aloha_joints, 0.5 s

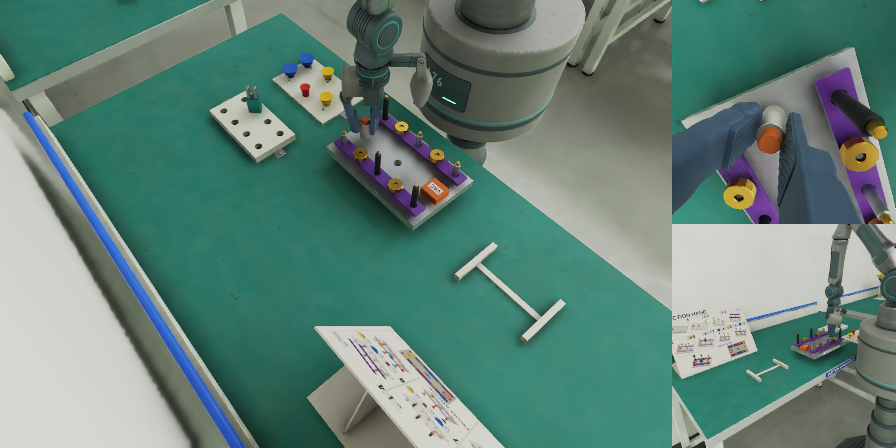R joints 1 36 139 0 5 -53, 377 -9 895, 1 0 -100, -78 62 -1, 20. Torso joints 281. Base. Camera 872 547 1652, -31 -45 -84, -79 61 -3
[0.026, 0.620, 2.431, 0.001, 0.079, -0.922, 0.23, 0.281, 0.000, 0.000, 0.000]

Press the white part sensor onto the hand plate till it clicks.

[0.019, 0.620, 2.435, 0.003, 0.075, -0.918, 0.36, 0.281, 0.000, 0.000, 0.000]
